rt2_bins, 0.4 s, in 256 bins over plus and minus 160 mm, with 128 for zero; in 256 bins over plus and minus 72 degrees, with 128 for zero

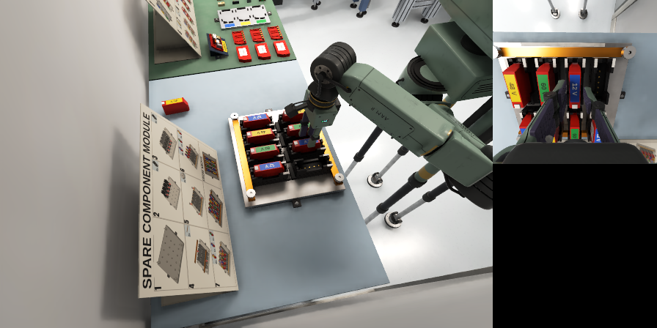R 559 57 980, 0 0 -100, 0 100 0, 29. Base. Camera 805 451 1596, -8 -48 -87, -98 19 -2

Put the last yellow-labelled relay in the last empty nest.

0 128 128 142 128 128 128 193 128 128 128
